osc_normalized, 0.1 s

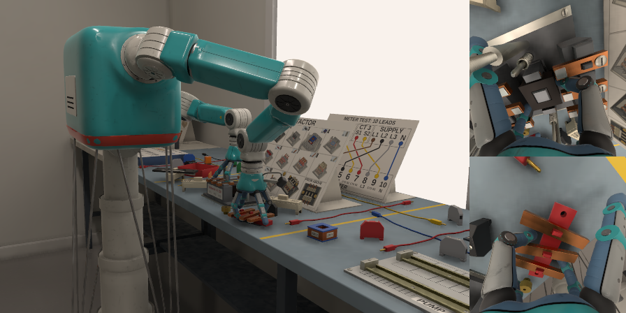R 308 -226 17, 0 0 -100, -99 10 0, 48, tips 0 -31 123, 96 0 109, 0 30 123, -90 0 114. L 397 32 56, 1 -1 -100, 88 48 0, 61, tips 0 25 122, 96 0 109, 0 -49 123, -96 0 108. Base. Camera -297 -1329 381, 44 88 -15, 89 -45 0

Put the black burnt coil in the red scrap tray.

[0.000, 0.000, 0.000, 0.000, 0.000, 0.000, 0.24, 0.000, 0.000, 0.000, 0.000, 0.000, 0.000, 0.000, 0.000, 0.000, 0.000, 0.000, 0.000, -0.001, -0.002, 0.010, 0.000, 0.000, 0.000, 0.00, 0.000, 0.006, 0.003, 0.000, 0.000, 0.000, 0.000, 0.000, 0.000, 0.000, 0.000, 0.000, 0.000, 0.000, 0.000]
